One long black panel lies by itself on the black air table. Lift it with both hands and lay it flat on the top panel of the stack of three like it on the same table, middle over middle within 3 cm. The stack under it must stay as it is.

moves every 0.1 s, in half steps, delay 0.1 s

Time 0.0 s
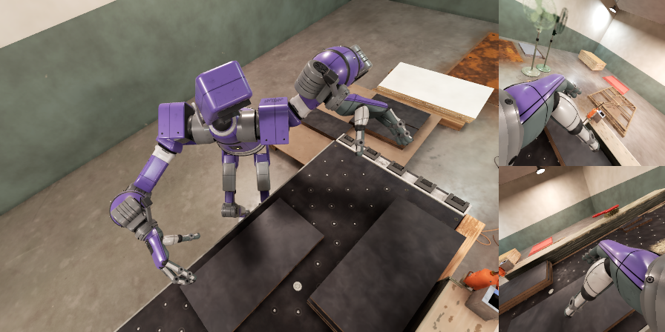C553 R436672303583556500502497400096t515488623i521606624m504606625r487607622e361699371 L560617342518550415403496476096t515512623i521394624m504394625r487393622e566623431

hold
R500496500 L500496500
R500488500e492480502 L501488502e502490499
R501476502e489464506 L501476502e504480499
R499464503e490454507 L501466502e502468499
R500456500e493448504 L499458503e500460500
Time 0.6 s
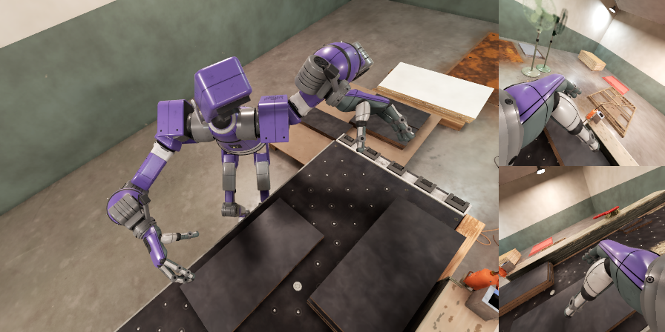C553 R436667303583556500502497400096t515488623i521606624m504606625r487607622e359692372 L560612342518550415403495476096t515512623i521394624m504394625r487393622e566619431

R500446500498500501500e496444501 L499448503498500501500e496454501
R500450500e497448503 L500450500e496456501
R500458500e497452505 L500458500e499458503
R500460500e497454505 L500460500e501458502
R500460500e497454505 L500460500e501460502
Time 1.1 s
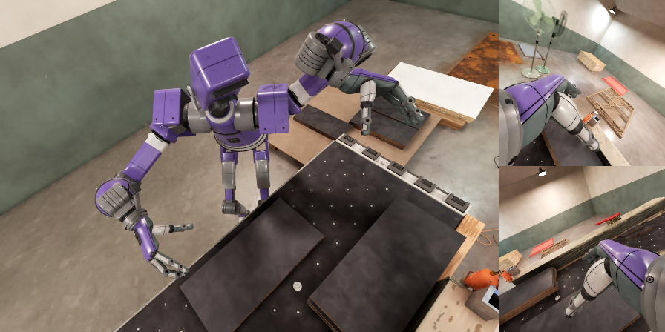C553 R436654303583556500502496400096t515488623i521606624m504606625r487607622e358678372 L559599343518549415403495476096t515512623i521394624m504394625r487393622e565607432

R500456500e497452505 L500456500e499458503
R500458500e500454506 L501460502e499458504
R500456500e500452506 L501456502e499456504
R500458500e500452506 L500458500e499456504
R500460500e498456507 L500460500e499458504
